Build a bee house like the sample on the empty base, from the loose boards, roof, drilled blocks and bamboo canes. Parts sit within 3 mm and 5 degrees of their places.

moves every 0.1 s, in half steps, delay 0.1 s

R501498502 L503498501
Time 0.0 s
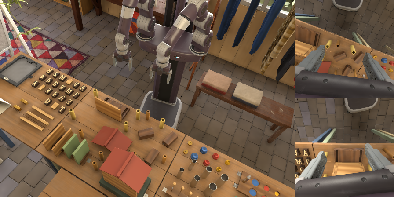C553 R475773523500600500595500468094e494656552 L534754480500600500595500470094e572657522

B504499497
B515497490
L500500500 B529494481
B541491472
B550488465
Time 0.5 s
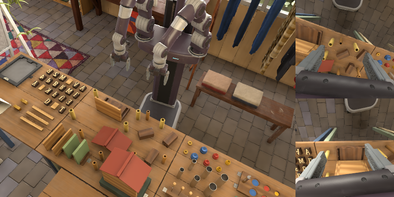C553 R468772519500600500593500464094e487656546 L524754474500600499594500465094e564657512

B555487462
B556487462
R502498503 B551488465
B543490470
B530493479
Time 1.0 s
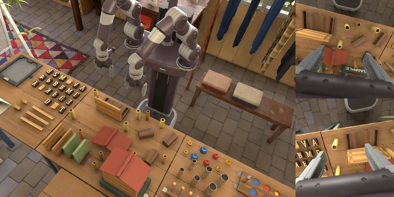C553 R444773506501600501588500452094e469655533 L494755454501600500588500453094e540657489

B517496488
hold
hold
hold
hold
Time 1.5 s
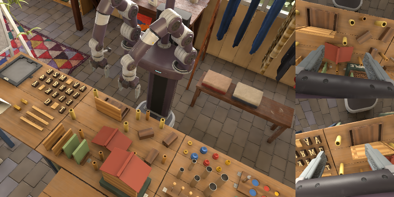C553 R442772507500600500587500450094e465655532 L490754454500600500587500451094e536657486

hold
hold
hold
hold
hold
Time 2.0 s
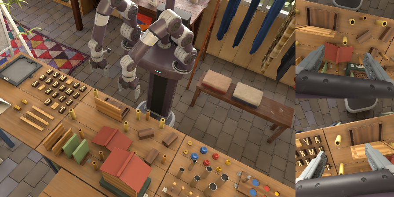C553 R441773506500600500587500450094e465656531 L490754453500600500587500451094e536657486

hold
L479506494496502501500
L457514488490502500500
L454520488489502499500
L461524490492500499500
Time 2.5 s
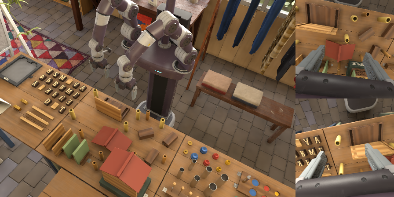C553 R441773506500600500587500450094e465656531 L483757451501600495587497450094e531660485

L464532490492500499500
L463542489489500496500
L446564484483500495500
L431586478479498496500
L426596478476498499500
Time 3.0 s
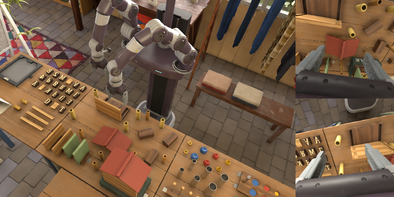C553 R441773506500600500587500450094e465656531 L470772447505599484587488452094e516674482

L430592480478498502500
L445574486484498505500
L461554490487500506500
L479528494
L494508499
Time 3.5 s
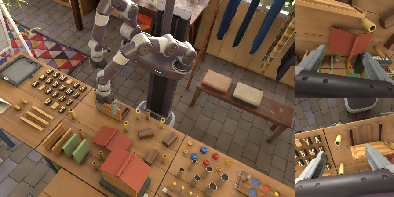C553 R441773506500600500587500450094e465655531 L456789443504596471588482455094e504691482

L500500500500500503500
hold
L503498500
B501500500
B507498500
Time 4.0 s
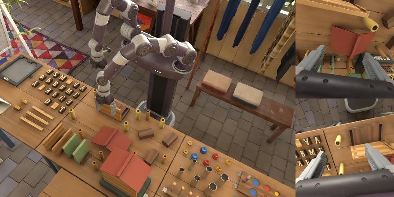C553 R441773506500600500587500450094e465656531 L456789443503596471588483455094e504691481

B518496500
B532493500
B543490500
B552488500
B557487501
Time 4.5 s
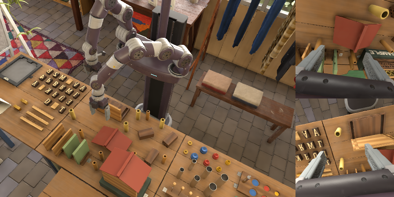C553 R429773493500600500587500450094e453656518 L444789430503596471588483455094e492691468

B559487501
B556487500
B549489500
B542490500
B531493500
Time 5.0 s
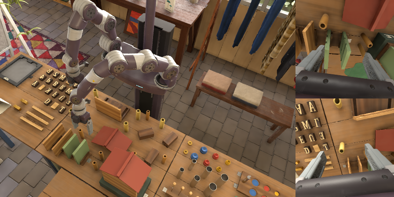C553 R410773471501600501587500450094e434655497 L425790408504596471588483455094e473691448

B519496500
hold
hold
hold
hold
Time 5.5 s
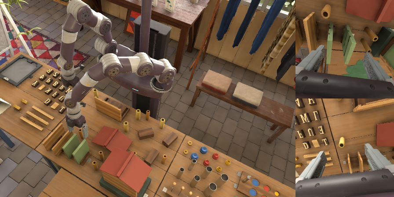C553 R407772469500600500587500450094e431655494 L422789406503596471588483455094e470691444

hold
hold
hold
hold
hold
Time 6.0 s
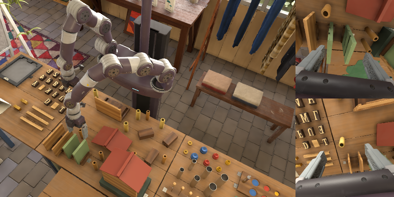C553 R407773468500600500587500450094e431655494 L422790405504596471588483455094e470691444

hold
L512508486503502507460
L520522471508504517460
L527540460512504521460
L526554459509504521500
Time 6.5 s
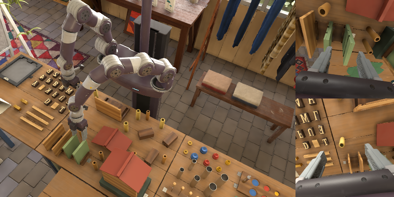C553 R407773468500600500587500450094e431656493 L425794400494597476588494453052e473691438

L514570466506502513500
L501578476
L493574482
L493562488
L497536493
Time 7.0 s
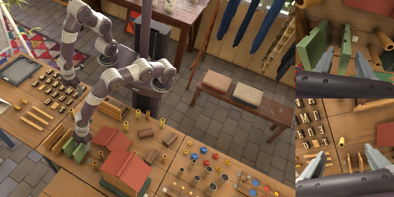C553 R407773468500600500587500450094e431655494 L425813393489597479588500452052e471705431

L500514497
hold
hold
hold
L501500502500500500460
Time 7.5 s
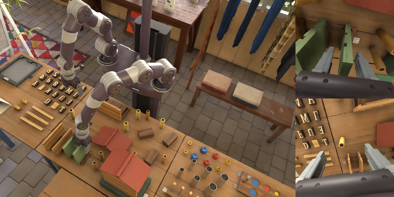C553 R407773468500600500587500450094e431655494 L425815393488597478588500452052e471707431

L503500500500500500460
L503498500500500500465
hold
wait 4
L504496502
hold
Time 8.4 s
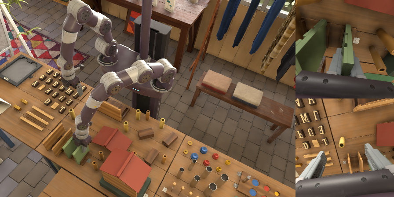C553 R407773468500600500587500450094e431655494 L425815393489597478588500452018e471707431

L504496502
hold
hold
R499478498494500505500 L503470500
R495456494489500512500 L503442500
R488426492479502519500 L504416502498500501500
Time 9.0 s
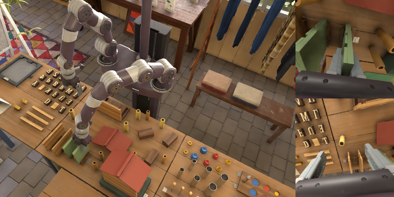C553 R406769467497600496587501450094e434653497 L425809393488597479588500452018e472702431

R480402488473506524500 L504404502500502503500
R462392482467512529500 L502398506498506504500
R447402476465516530500 L501406507495510504500
R439428475470516527500 L499430506496512501500
R440458479476516522500 L500452503497514500500
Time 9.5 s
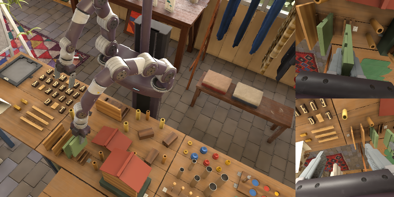C553 R395745463471591472580507440094e450647514 L425786394484596477584501446018e478685436

R455482485484512515500 L501454507497522500500
R467492491488510510500e488498492 L501436514494534499500
R461500490486512511500e479500484 L505416532492554496500
R446510490483514517500 L507404551489572493500
R433534484481514521500 L510418567490582490500
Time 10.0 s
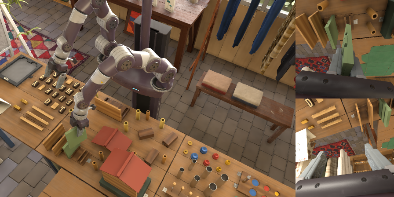C553 R382744458456582463572507430094e445648511 L426769400477595478556494418018e485671442

R424556482479514522500 L510440579493586488500
R425580481478514518500 L510478589497590484500
R437594486479516512500 L514516594502590480500
R454608491485516504500 L514544584504580479500
R469610497492512499500 L512558562506564482500
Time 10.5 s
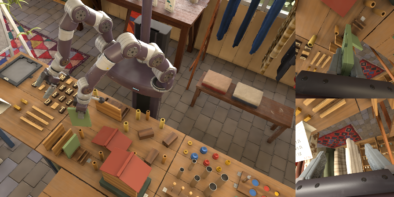C553 R364765454442570458561502421094e421662495 L428766422480598493482489402018e488666449

R484596500497508497500 L511554540506544488500
R494572499500504497500 L510540522505526493500
R503540500500502497500 L508540517505518493500
L507550515504516492500
R504502502 L507558512504512492500
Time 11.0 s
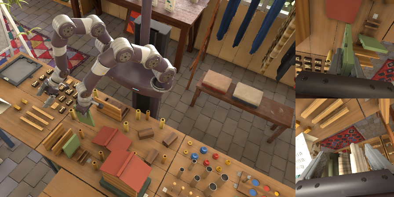C553 R361781454442571459557500418094e411673488 L430780429489599502455497411018e481673448

L506558511504508492500
L505540506
hold
L503498500500500500500
hold
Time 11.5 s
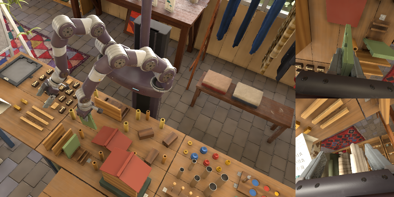C553 R361781453442571459557500418094e411674488 L430788430493600504452500412018e477679446

hold
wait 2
R503496500
R506494501
L504498502
hold
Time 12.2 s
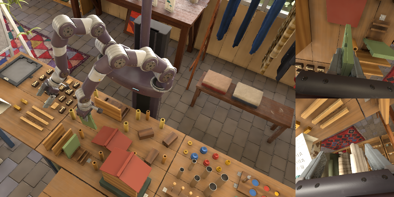C553 R361781453442571459558500418094e411673488 L430788430493600504452501412018e477679446

hold
hold
B493500500
B479500500
B463500499
